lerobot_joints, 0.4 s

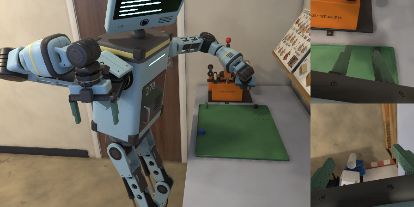R joints 71 138 -40 128 -54 98 -102, 126 -498 1234, 0 1 -100, 97 26 1, 110. L joints 95 63 -111 92 51 -94 -49, 432 567 946, -5 70 -71, 100 6 -1, 39. Torso joints 507. Base. Camera 618 -1095 1627, -40 81 -43, 91 41 -7
{"right_j1.pos": 70.9, "right_j2.pos": 137.5, "right_j3.pos": -39.6, "right_j4.pos": 128.5, "right_j5.pos": -54.5, "right_j6.pos": 97.6, "right_j7.pos": -101.8, "right_grip.pos": 100, "left_j1.pos": 95.4, "left_j2.pos": 63.2, "left_j3.pos": -110.6, "left_j4.pos": 92.4, "left_j5.pos": 51.1, "left_j6.pos": -93.7, "left_j7.pos": -49.4, "left_grip.pos": 36, "t1.pos": 506.9, "forward.pos": 0.0, "left.pos": 0.0, "turn_left.pos": 0.0}

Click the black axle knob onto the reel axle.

{"right_j1.pos": 71.1, "right_j2.pos": 137.7, "right_j3.pos": -39.6, "right_j4.pos": 128.5, "right_j5.pos": -54.3, "right_j6.pos": 97.6, "right_j7.pos": -101.9, "right_grip.pos": 100, "left_j1.pos": 88.2, "left_j2.pos": 50.1, "left_j3.pos": -112.4, "left_j4.pos": 71.6, "left_j5.pos": 51.3, "left_j6.pos": -81.7, "left_j7.pos": -52.3, "left_grip.pos": 36, "t1.pos": 506.5, "forward.pos": -0.1, "left.pos": 0.1, "turn_left.pos": 0.0}
